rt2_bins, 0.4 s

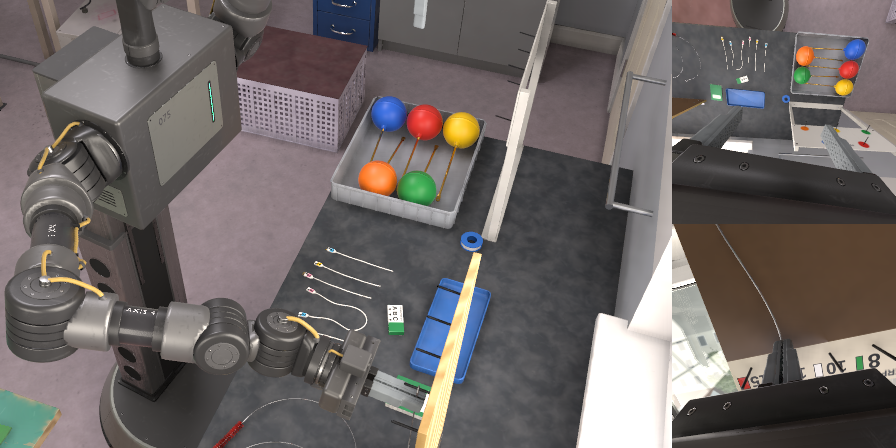R 781 -364 1294, 97 15 -17, -15 99 0, 1. L 479 349 1442, 0 0 -100, 0 100 0, 110. Base. Camera 946 -923 2234, -32 61 -72, 88 48 1

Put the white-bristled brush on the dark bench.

0 113 126 132 128 128 128 255 128 128 128 128 128 128 0 128 128 128
